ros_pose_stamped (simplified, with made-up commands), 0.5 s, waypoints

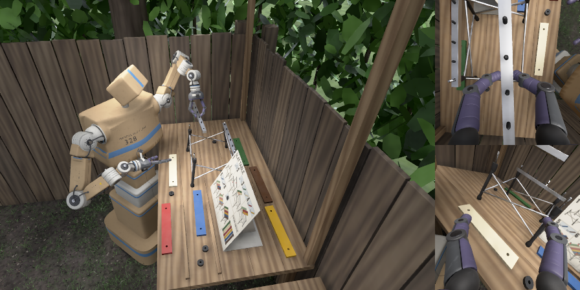R 274 2 156, 23 95 -22, 91 -13 39, 126, tips 0 -74 146, 0 74 147. L 305 306 315, 31 -26 -92, -64 -77 0, 16, tips 0 16 146, 0 -17 146. Base. Camera 1219 -796 1151, -46 66 -60, 82 58 1
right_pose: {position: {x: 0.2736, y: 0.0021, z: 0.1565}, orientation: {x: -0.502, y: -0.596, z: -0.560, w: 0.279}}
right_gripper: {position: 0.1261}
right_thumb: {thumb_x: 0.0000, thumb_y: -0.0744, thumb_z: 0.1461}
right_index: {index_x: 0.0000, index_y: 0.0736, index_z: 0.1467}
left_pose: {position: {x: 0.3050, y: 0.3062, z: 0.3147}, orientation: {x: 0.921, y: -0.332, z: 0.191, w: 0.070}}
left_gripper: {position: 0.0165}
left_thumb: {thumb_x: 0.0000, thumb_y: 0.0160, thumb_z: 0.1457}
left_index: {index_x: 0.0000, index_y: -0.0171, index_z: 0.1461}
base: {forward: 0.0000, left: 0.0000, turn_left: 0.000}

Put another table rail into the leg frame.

right_pose: {position: {x: 0.2737, y: 0.0013, z: 0.1564}, orientation: {x: -0.502, y: -0.596, z: -0.560, w: 0.279}}
left_pose: {position: {x: 0.3446, y: 0.1910, z: 0.2748}, orientation: {x: 0.905, y: -0.374, z: 0.188, w: 0.083}}
left_gripper: {position: 0.0019}
left_thumb: {thumb_x: 0.0000, thumb_y: 0.0034, thumb_z: 0.1408}
left_index: {index_x: 0.0000, index_y: 0.0019, index_z: 0.1382}
